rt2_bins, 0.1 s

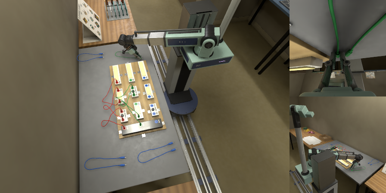R -185 -472 19, 20 56 -80, -94 34 0, 12. Base. Camera 881 -663 1096, -50 12 -86, 22 98 0

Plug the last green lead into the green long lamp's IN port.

0 130 127 137 120 135 124 255 128 128 128
